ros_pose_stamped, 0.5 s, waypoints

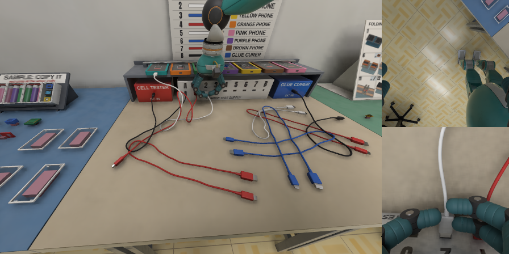R 439 -431 38, 7 -6 -100, 60 80 -1, 7, tips 0 -13 130, 12 9 130, -12 14 132. L 346 331 490, 0 0 -100, 0 -100 0, 126, tips 0 75 145, 12 -74 147, -12 -74 147. Base. Head -46 39. Camera 168 -61 253, 54 -56 -63, -72 -70 0
right_pose: {position: {x: 0.4390, y: -0.4309, z: 0.0378}, orientation: {x: 0.313, y: 0.948, z: -0.019, w: 0.045}}
right_gripper: {position: 0.0070}
right_thumb: {thumb_x: 0.0000, thumb_y: -0.0128, thumb_z: 0.1296}
right_index: {index_x: 0.0115, index_y: 0.0088, index_z: 0.1297}
right_middle: {middle_x: -0.0115, middle_y: 0.0139, middle_z: 0.1319}
left_pose: {position: {x: 0.3457, y: 0.3308, z: 0.4904}, orientation: {x: -1.000, y: 0.000, z: 0.000, w: 0.001}}
left_gripper: {position: 0.1261}
left_thumb: {thumb_x: 0.0000, thumb_y: 0.0751, thumb_z: 0.1454}
left_index: {index_x: 0.0115, index_y: -0.0741, index_z: 0.1465}
left_middle: {middle_x: -0.0115, middle_y: -0.0741, middle_z: 0.1465}
base: {forward: 0.0000, left: 0.0000, turn_left: 0.000}
head: {pan: -0.800, tilt: 0.682}

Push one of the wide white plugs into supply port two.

right_pose: {position: {x: 0.4474, y: -0.4376, z: 0.0374}, orientation: {x: 0.310, y: 0.950, z: -0.018, w: 0.041}}
right_gripper: {position: 0.0000}
right_thumb: {thumb_x: 0.0000, thumb_y: 0.0043, thumb_z: 0.1176}
right_index: {index_x: 0.0115, index_y: -0.0022, index_z: 0.1227}
right_middle: {middle_x: -0.0115, middle_y: -0.0041, middle_z: 0.1219}
left_pose: {position: {x: 0.3460, y: 0.3305, z: 0.4903}, orientation: {x: -1.000, y: 0.000, z: -0.001, w: 0.000}}
base: {forward: 0.0001, left: -0.0001, turn_left: 0.000}
head: {pan: -0.798, tilt: 0.682}
